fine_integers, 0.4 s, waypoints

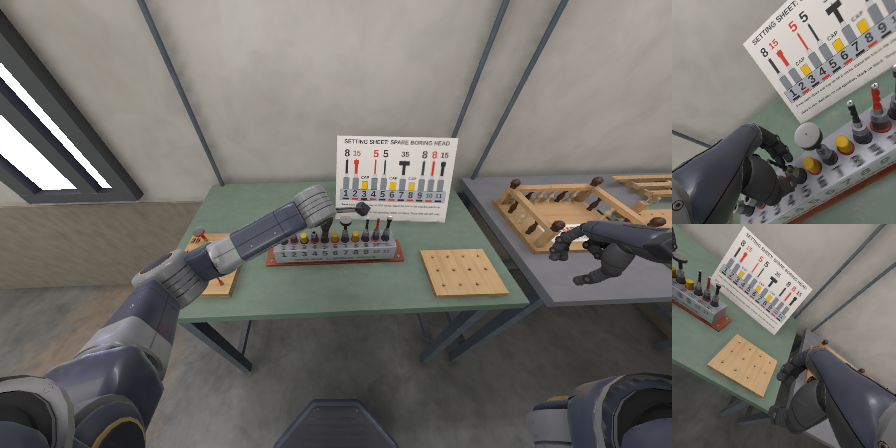R 348 -444 257, 0 1 -100, 100 0 0, 36, tips 15 21 125, 24 72 126, 7 72 125, -10 40 66, -21 40 59. L 568 29 125, 6 0 -100, -100 -4 -6, 18, tips 15 -30 124, 23 -62 125, 7 -63 125, -10 -41 61, -21 -40 55. Base. Head 0 46. Camera 114 -2 615, 70 0 -72, 0 -100 0
34831,-44357,25720,-22176,-22169,-166,3611,1503,2090,12457,2395,7206,12574,665,7196,12532,-961,3990,6634,-2094,3953,5917,56793,2870,12510,-22367,21451,-634,1781,1508,-2962,12421,2331,-6183,12546,669,-6303,12538,-969,-4092,6088,-2132,-3990,5509,0,0,0,-33,7984

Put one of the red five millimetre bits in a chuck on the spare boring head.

34849,-44334,25726,-22182,-22177,-150,3585,1518,2097,12459,2391,7203,12576,669,7212,12537,-965,3982,6632,-2072,3956,5923,56717,3715,16375,-22372,21436,-628,3226,1509,-2293,12422,2332,-7015,12551,672,-7029,12521,-967,-4087,6527,-2155,-3982,5940,4,0,0,-41,7994
